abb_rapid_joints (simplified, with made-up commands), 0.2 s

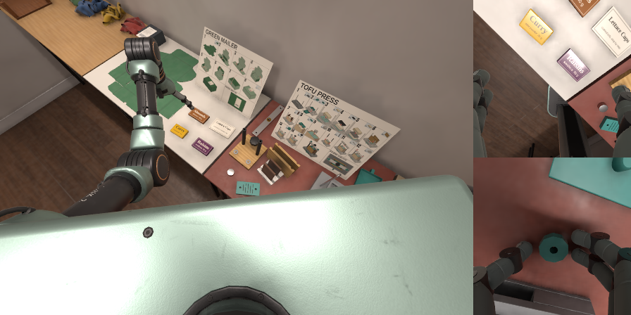R joints -49 28 110 21 -60 -55, 133 -349 18, 0 0 -100, 40 92 0, 42, tips 0 -30 145, 12 28 146, -12 29 147. L joints 37 -6 75 -5 -113 92, 590 194 266, 0 0 -100, 0 -100 0, 126, tips 0 75 145, 12 -74 147, -12 -74 147. Torso joints 945. Base. Camera 111 -8 832, 39 -4 -92, -11 -99 0
T_ROB_R: MoveAbsJ [-48.9,28.0,110.5,21.2,-59.9,-55.4], v10, fine, tool0;
T_ROB_R: g_MoveTo 41.8;
T_ROB_R: Set_thumb [0.0,-30.2,145.3];
T_ROB_R: Set_index [11.5,28.5,146.2];
T_ROB_R: Set_middle [-11.5,28.9,146.5];
T_ROB_L: MoveAbsJ [37.0,-5.8,75.5,-5.0,-112.5,91.6], v10, fine, tool0;
T_ROB_L: g_MoveTo 126.1;
T_ROB_L: Set_thumb [0.0,75.1,145.4];
T_ROB_L: Set_index [11.5,-74.1,146.5];
T_ROB_L: Set_middle [-11.5,-74.1,146.5];
Set_torso [945.0];
Set_base [0.0,0.0,0.0];

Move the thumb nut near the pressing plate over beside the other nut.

T_ROB_R: g_MoveTo 32.5;
T_ROB_R: Set_thumb [0.0,-25.2,145.3];
T_ROB_R: Set_index [11.5,24.5,146.2];
T_ROB_R: Set_middle [-11.5,23.9,146.5];
Set_base [0.0,-0.1,0.0];
